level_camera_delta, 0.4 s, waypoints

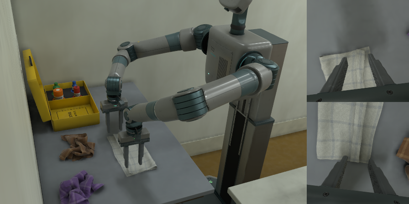R -162 987 1442, 0 100 0, -93 0 -37, 52. L -52 989 1180, -1 100 0, -93 -1 -37, 52. Base. Camera 1045, 2 49 87, 100 -4 0

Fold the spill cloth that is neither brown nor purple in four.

R569505532500500499500 L569505526500500499500 B500500500
